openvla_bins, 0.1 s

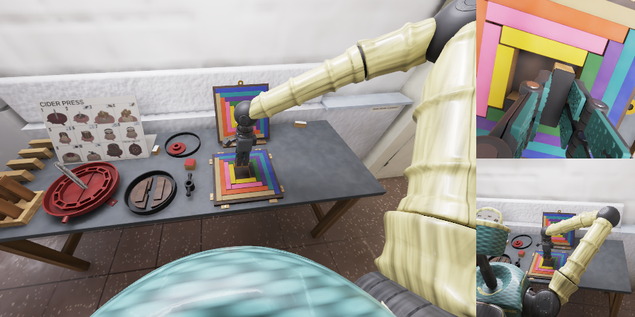R 16 7 743, -5 68 73, -12 -73 68, 21. Base. Camera 1347, 0 -68 -73

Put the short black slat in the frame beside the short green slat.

128 129 130 128 127 127 30 128 128 128
